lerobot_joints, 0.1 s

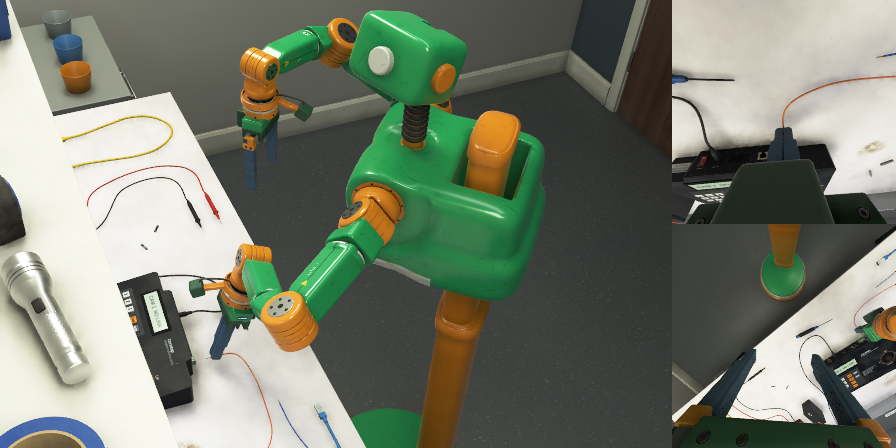R joints 125 -3 -94 69 -56 97 -107, 327 39 270, 0 0 -100, 0 100 0, 80. L joints 46 79 -71 133 -132 81 99, 308 298 34, 25 22 -94, -65 76 1, 0. Torso joints 781. Camera -226 1249 1353, 23 -70 -68, -94 -35 4
{"right_j1.pos": 124.6, "right_j2.pos": -3.3, "right_j3.pos": -93.6, "right_j4.pos": 68.8, "right_j5.pos": -55.8, "right_j6.pos": 97.2, "right_j7.pos": -106.8, "right_grip.pos": 100, "left_j1.pos": 46.4, "left_j2.pos": 79.2, "left_j3.pos": -71.5, "left_j4.pos": 132.9, "left_j5.pos": -132.5, "left_j6.pos": 80.6, "left_j7.pos": 98.9, "left_grip.pos": 0, "t1.pos": 780.9}

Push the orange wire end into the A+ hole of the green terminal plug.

{"right_j1.pos": 124.6, "right_j2.pos": -3.3, "right_j3.pos": -93.6, "right_j4.pos": 68.8, "right_j5.pos": -55.7, "right_j6.pos": 97.2, "right_j7.pos": -106.8, "right_grip.pos": 100, "left_j1.pos": 46.1, "left_j2.pos": 78.9, "left_j3.pos": -71.6, "left_j4.pos": 132.5, "left_j5.pos": -133.3, "left_j6.pos": 80.3, "left_j7.pos": 99.0, "left_grip.pos": 0, "t1.pos": 780.9}
